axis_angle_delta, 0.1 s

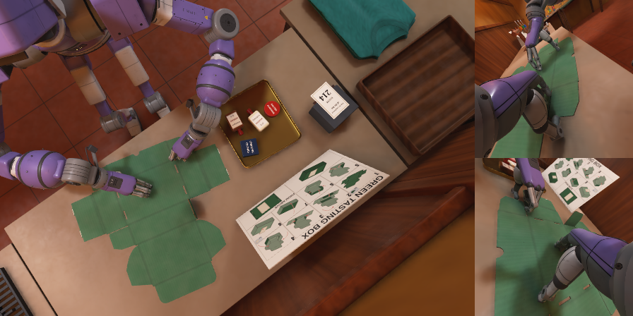R 475 -46 15, 3 2 -100, 66 75 4, 96, tips 15 -12 122, 21 106 124, 4 105 126, -13 107 122. L 442 161 0, 4 -9 -99, -34 93 -10, 30, tips 15 -15 107, 16 -77 107, 6 -43 74, -10 -40 66. Base. Camera 711 245 1179, -14 6 -99, 42 91 0

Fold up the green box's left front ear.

right position: 0.0 -0.1 -1.0; rotation: -0.56 0.83 0.02 1.9; gripper: 9.5; thumb: 0.1 0.5 0.1; index: 0.0 0.0 0.0; middle: 0.0 0.8 0.0; ring: 0.0 0.0 0.0
left position: 0.0 -0.4 0.3; rotation: -0.93 0.38 0.02 0.4; gripper: 2.9; thumb: 0.2 -0.2 0.0; middle: 0.0 0.0 0.0; ring: 0.0 0.0 0.0
base: 0.0 0.0 0.0
